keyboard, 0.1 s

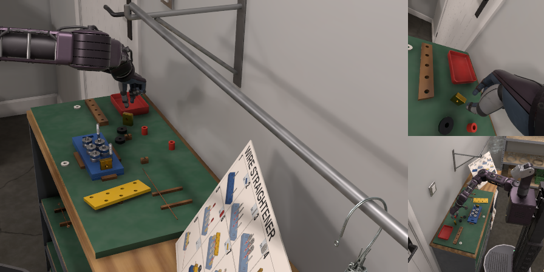R -195 741 1571, 0 100 -1, 38 1 92, 9, tips 13 24 105, 13 55 105, 5 37 63, -8 34 56, -18 33 50. Base. Camera 841, 1 47 88, 100 -3 0

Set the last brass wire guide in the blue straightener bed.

> f1 w1
